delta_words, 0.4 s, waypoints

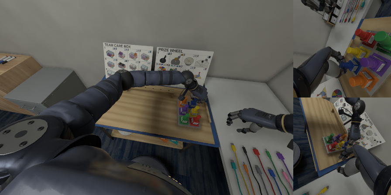R 406 436 167, 1 100 0, -53 1 85, 26, tips 15 26 124, 24 67 125, 6 68 125, -10 40 66, -22 39 59. L 323 517 378, 19 93 31, -87 2 49, 15, tips 14 -31 124, 24 -60 125, 6 -61 125, -10 -43 56, -22 -42 51. Base. Head 23 53. Camera 630, 0 79 61, 100 0 0

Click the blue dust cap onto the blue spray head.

R right 1 away 1 tipaway 0t500500500m500500500r500500500l500500500 L up 8 away 1 tipaway 0 close 14t502486496i498508497m500505498r499501500l500500500 B500500500
